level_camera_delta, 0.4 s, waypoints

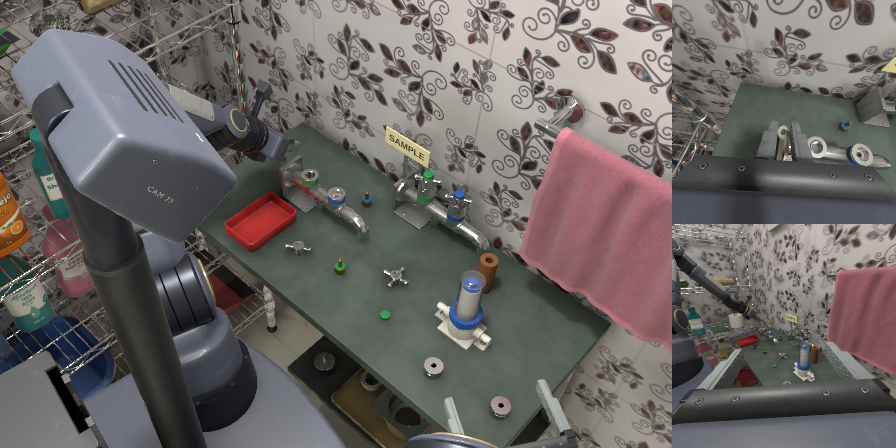R 200 829 438, -17 7 98, 98 -6 18, 110. L -99 988 1095, 47 67 57, 77 0 -63, 16. Base. Camera 1123, 0 75 66, 100 0 0

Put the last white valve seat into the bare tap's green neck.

R501500500 L539513458500498500498 B500500500
